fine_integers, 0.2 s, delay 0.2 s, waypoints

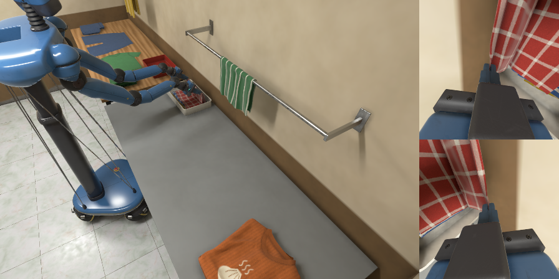R 823 -59 130, 80 -4 -60, 60 -2 80, 3. L 834 181 127, 80 -3 -59, -59 3 -80, 3. Base. Camera 133 -1431 1133, 35 62 -70, 87 -50 -1
82267,-5868,13002,16911,16226,8100,271,83350,18108,12653,-16303,16988,-8560,302,0,0,0

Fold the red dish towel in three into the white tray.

81380,-5821,12884,17125,16438,7873,504,82380,18212,12434,-16518,17205,-8337,578,-19,-81,-3
